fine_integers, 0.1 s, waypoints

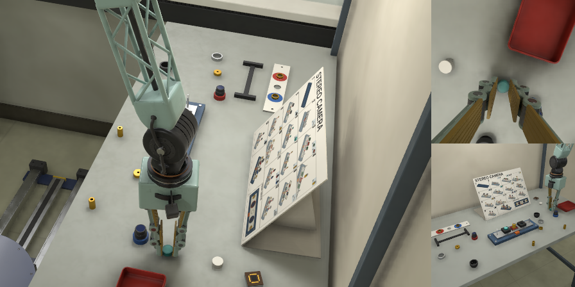R 713 -80 836, 0 0 -100, -98 -18 0, 23. Base. Camera 889 -829 1851, -9 74 -67, 98 19 8
71279,-7981,83561,24105,-20130,32,2346,0,0,0

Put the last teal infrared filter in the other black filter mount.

71091,-6998,86561,24001,-20204,-12,25,2,-33,-1
